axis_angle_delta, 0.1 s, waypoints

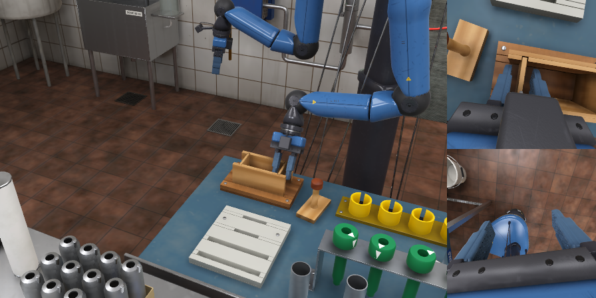R 331 -421 204, 11 -8 -99, -41 -91 3, 94. L 317 158 74, 36 39 -85, 71 -70 -2, 32. Base. Camera 840 1169 891, -27 -80 -54, -95 32 -1

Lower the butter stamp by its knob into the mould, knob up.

right position: 0.0 0.0 0.0
left position: 0.0 0.0 0.5; rotation: -0.84 0.37 -0.39 0.2
base: 0.0 0.0 0.0
